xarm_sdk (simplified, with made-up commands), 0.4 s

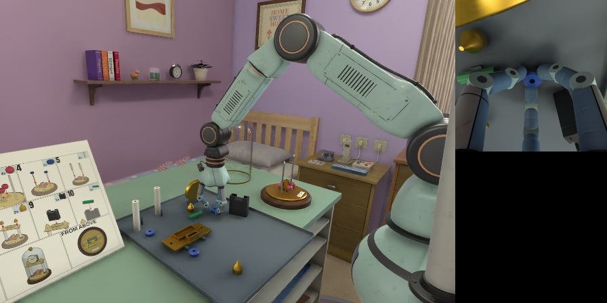R 526 105 869, 0 0 -100, -65 -76 0, 19, tips 0 -15 146, 15 9 146, -18 10 146. Base. Camera -68 681 1298, 66 -70 -27, -72 -69 3
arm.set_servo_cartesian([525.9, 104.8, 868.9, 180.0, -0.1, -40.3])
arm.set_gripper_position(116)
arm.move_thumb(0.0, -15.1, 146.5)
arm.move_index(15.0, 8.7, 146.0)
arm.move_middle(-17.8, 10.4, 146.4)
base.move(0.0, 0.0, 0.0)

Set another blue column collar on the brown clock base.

arm.set_servo_cartesian([525.7, 104.3, 883.0, 180.0, -0.1, -39.8])
arm.set_gripper_position(25)
arm.move_thumb(0.0, -6.7, 142.9)
arm.move_index(4.1, 3.5, 141.0)
arm.move_middle(-6.6, 3.6, 141.0)
base.move(-0.2, 0.2, 0.0)
